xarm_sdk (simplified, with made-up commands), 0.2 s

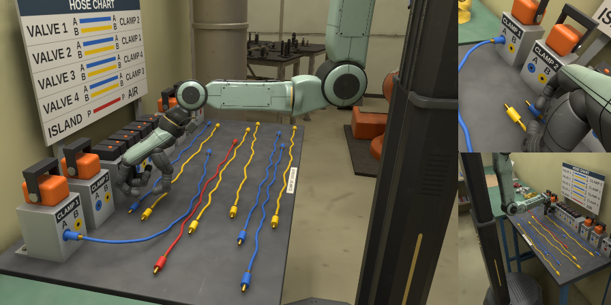R 500 176 33, -7 16 -98, 92 38 0, 12, tips 22 35 128, 23 78 131, 8 53 89, -14 48 80. Base. Camera 154 866 462, 19 -90 -39, -98 -21 0
arm.set_servo_cartesian([499.8, 176.2, 33.3, -179.8, -10.1, 112.5])
arm.set_gripper_position(87)
arm.move_thumb(22.0, 34.6, 128.4)
arm.move_index(23.2, 78.2, 130.5)
arm.move_middle(8.2, 52.5, 89.1)
arm.move_ring(-13.6, 48.4, 79.8)
base.move(0.0, 0.0, 0.0)

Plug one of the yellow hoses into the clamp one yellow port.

arm.set_servo_cartesian([496.4, 182.7, 27.7, -179.8, -10.1, 112.4])
arm.set_gripper_position(85)
arm.move_thumb(22.3, 34.3, 128.7)
arm.move_index(23.0, 78.0, 130.2)
arm.move_middle(8.2, 52.6, 89.2)
arm.move_ring(-13.6, 48.4, 79.9)
base.move(0.1, 0.0, 0.0)
